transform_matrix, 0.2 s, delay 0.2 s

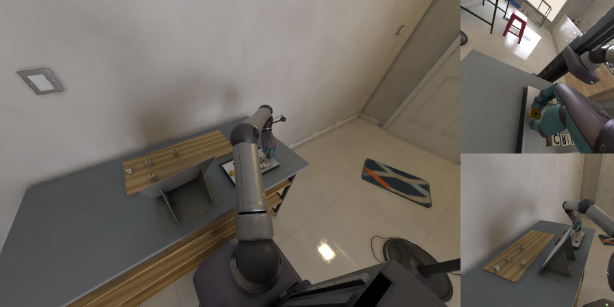R 433 -395 793, -2 0 -100, -94 35 2, 19, tips 15 28 124, 23 61 125, 5 62 125, -10 43 56, -22 42 51. Base. Head -31 44. Camera 13 110 1411, 61 -36 -70, -51 -86 0
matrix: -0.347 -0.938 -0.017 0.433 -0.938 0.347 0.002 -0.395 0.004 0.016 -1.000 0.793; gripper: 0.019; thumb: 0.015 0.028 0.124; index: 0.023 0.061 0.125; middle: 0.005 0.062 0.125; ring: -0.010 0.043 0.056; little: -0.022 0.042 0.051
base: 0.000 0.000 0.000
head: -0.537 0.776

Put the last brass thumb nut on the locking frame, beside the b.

matrix: -0.315 -0.949 0.001 0.433 -0.949 0.315 0.001 -0.395 -0.002 -0.001 -1.000 0.794; gripper: 0.025; thumb: 0.015 0.024 0.124; index: 0.023 0.065 0.125; middle: 0.005 0.066 0.125; ring: -0.010 0.042 0.056; little: -0.021 0.041 0.052
